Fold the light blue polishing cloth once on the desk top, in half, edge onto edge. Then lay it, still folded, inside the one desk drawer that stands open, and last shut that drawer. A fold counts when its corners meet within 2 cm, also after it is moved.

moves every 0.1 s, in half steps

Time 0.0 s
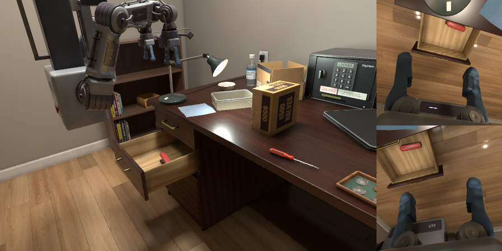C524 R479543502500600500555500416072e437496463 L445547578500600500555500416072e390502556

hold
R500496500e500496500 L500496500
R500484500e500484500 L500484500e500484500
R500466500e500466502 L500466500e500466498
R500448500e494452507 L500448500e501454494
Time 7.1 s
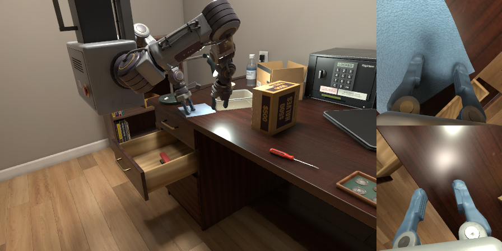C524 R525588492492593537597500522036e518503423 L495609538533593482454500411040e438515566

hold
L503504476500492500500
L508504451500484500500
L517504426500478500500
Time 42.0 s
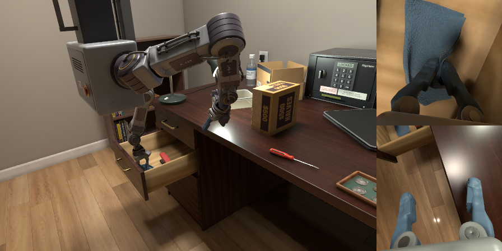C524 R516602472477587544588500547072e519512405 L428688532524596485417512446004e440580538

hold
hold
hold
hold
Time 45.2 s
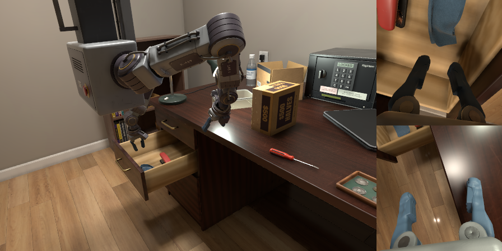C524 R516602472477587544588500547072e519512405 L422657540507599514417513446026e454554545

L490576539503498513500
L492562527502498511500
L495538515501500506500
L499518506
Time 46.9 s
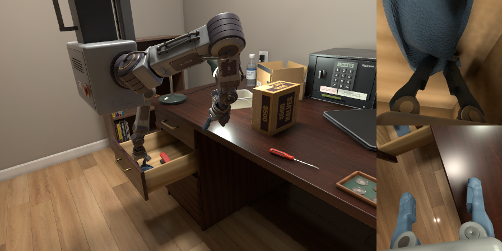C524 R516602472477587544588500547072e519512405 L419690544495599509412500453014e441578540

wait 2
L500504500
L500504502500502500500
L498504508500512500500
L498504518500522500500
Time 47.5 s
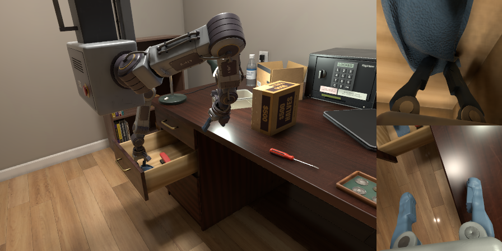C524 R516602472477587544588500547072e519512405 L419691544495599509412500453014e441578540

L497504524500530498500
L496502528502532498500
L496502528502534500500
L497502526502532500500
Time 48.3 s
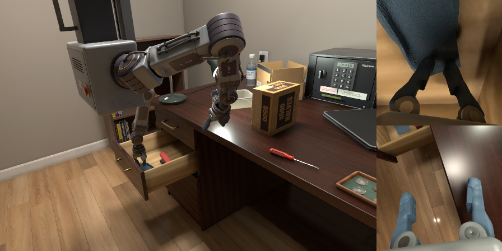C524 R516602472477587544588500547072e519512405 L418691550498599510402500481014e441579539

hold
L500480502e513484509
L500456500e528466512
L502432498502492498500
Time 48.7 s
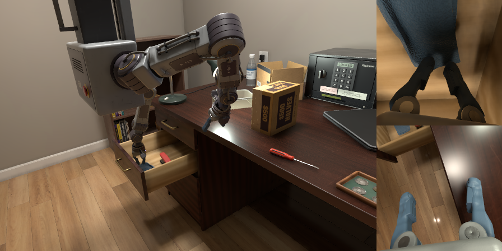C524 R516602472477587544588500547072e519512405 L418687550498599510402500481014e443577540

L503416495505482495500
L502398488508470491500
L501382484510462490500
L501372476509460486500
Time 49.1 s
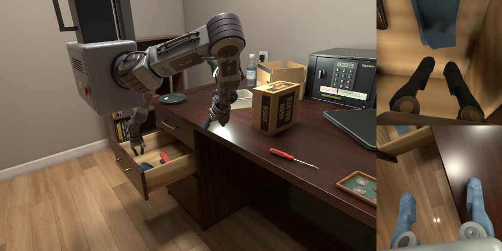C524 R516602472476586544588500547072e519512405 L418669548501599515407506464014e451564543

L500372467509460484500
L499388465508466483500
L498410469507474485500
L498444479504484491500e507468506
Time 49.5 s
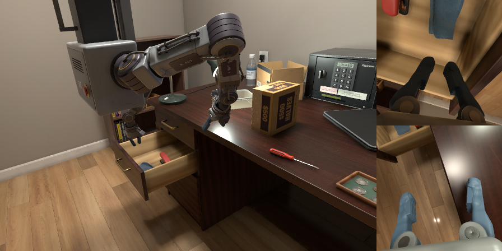C524 R516602472477586544588500547072e519512405 L418651543506598520416516448014e456551544

L500472490e501484506
hold
hold
hold
hold
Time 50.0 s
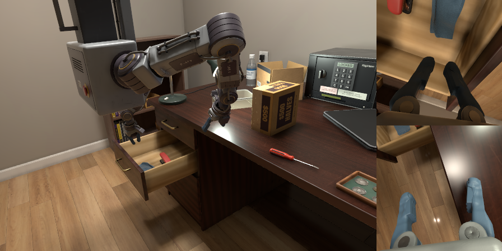C524 R516602472477587544588500547072e519512405 L418649542507598521417517446014e456549545

Le480498537
Le459496571
Le441496592
Le430498592
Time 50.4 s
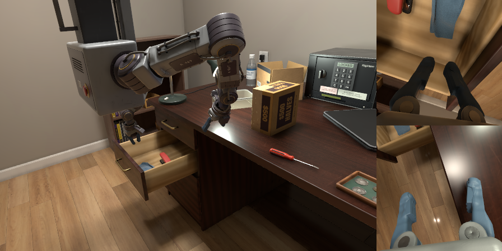C524 R516602472477586544588500547072e519512405 L418649542507598521417517446014e451549554

Le419502590
Le412504584
Le405508575
Le401512564
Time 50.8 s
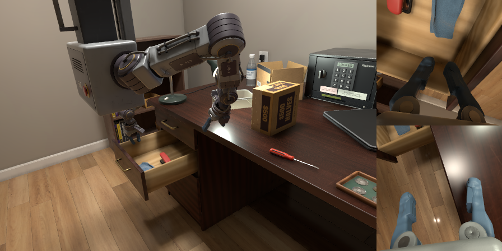C524 R516602472476586544588500547072e519512405 L418649542507598521417517446014e437549568

L500500492501500496495e408520549
L495498464502500490500e441540519
L492496431506502483500e469570490
L489496396507504475500e479604465
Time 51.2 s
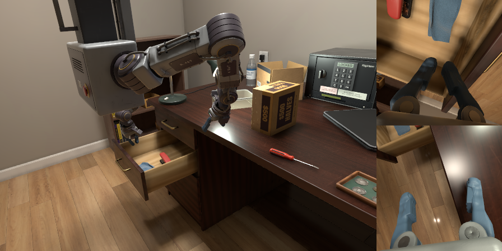C524 R516602472476586544588500547072e519512405 L417649536512597523418523447008e425555573

L487494375509504467500e479622443
L483492364509504465500e484630417
L481492361509504465500e493628393
L482494360508504463500e498620371
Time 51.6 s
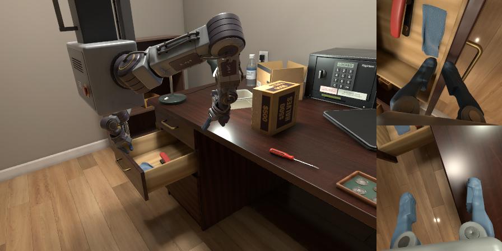C524 R516602472476587544588500547072e519512405 L415648517529592527422539451008e421576561

L480506365510504463500e497606354
L476534385512504462500e492588347
L477568414516502462500
L484592448517502465500
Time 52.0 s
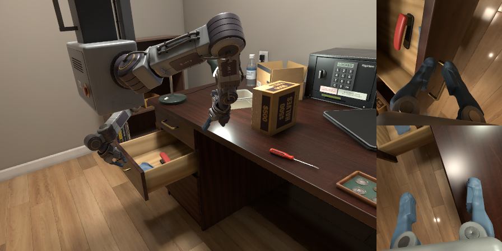C524 R516602472476587544588500547072e519512405 L412653497548581533432559456008e420592536

L496596479516502471500
L517574506510500482500
L538546524506500491500
L552522533
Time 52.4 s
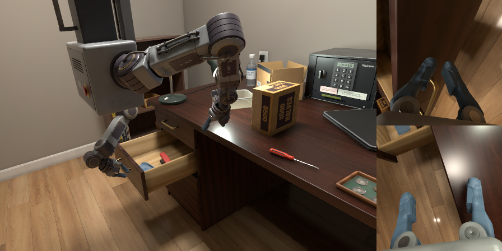C524 R516602472477587544588500547072e519512405 L414667495559570539441571461008e419596523

L558510538500500500500
L563504541
L570500547
L590500559
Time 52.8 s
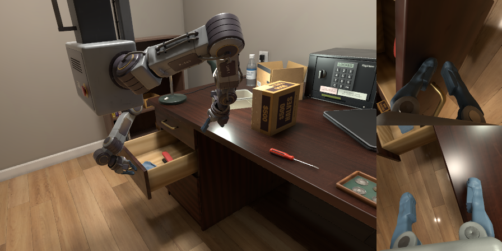C524 R515602472476587544588500547072e519512405 L423667501559571538441570461007e425593528

L605500568
L608500571
L606500571
L606500571
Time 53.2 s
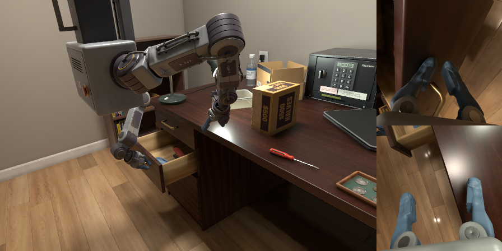C524 R516602472476587544588500547072e519512405 L440668512559571538440570461007e433586535

L608498571
L608498571
L606498571
L606498571
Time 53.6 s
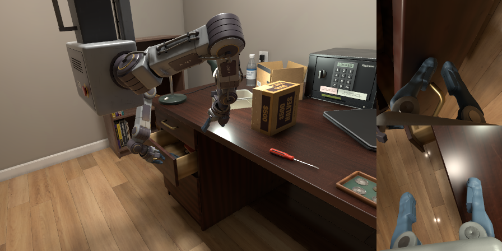C524 R516602472477587544588500547072e519512405 L456668523559571538440570461007e441579539

L606496571
L603496568e530460512
L596496562
L577496552
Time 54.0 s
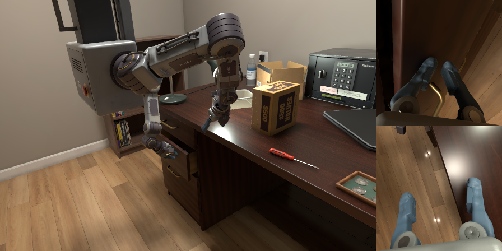C524 R516602472477587544588500547072e519512405 L470668532559571538440570461007e447572541

L561496541
L547496532
L540496526
L538496526
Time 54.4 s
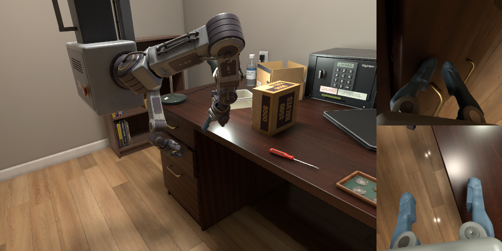C524 R516602472476587544588500547072e519512405 L478668537559571538440570461007e449570541

L536496524
L527496520
hold
hold
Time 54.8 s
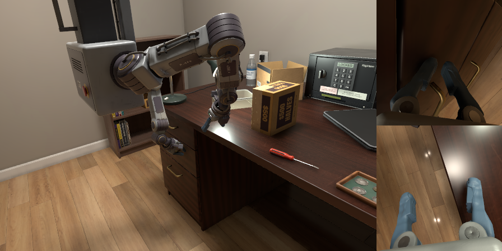C524 R516602472476587544588500547072e519512405 L481668539559571538440570461007e449569541

hold
L485488493500500498536
L462480476
L431472455500500500500
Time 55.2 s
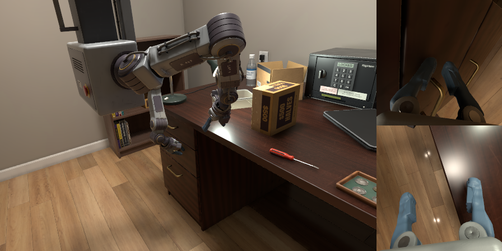C524 R517602473477586544588500547072e519512405 L478665537560570539441571461011e449568541

L412470441
L417470444
L433474456
L458484473
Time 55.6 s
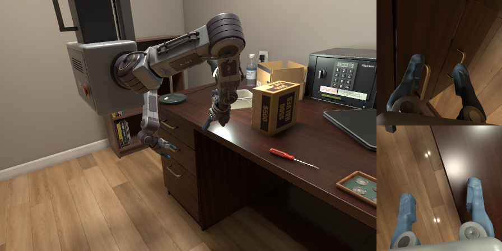C524 R516602472476586544588500547072e519512405 L466661529559571538441571461041e446570544

L478492485
L493498494
hold
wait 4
L498502500
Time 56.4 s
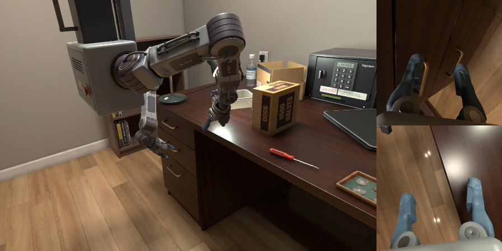C524 R516602472477587544588500547072e519512405 L463660527559571539441571461043e445571545

hold
hold
hold
hold
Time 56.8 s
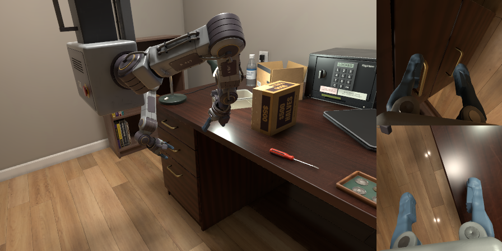C524 R516602472477587544588500547072e519512405 L463660527559571539441571461043e445571545

hold
hold
hold
hold
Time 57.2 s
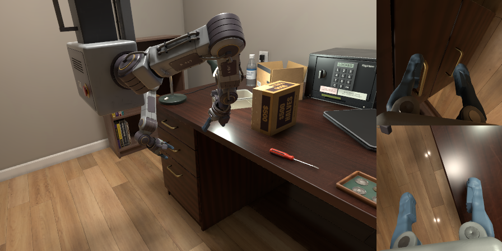C524 R516602472477587544588500547072e519512405 L463660527559571539441571461043e445571545

done
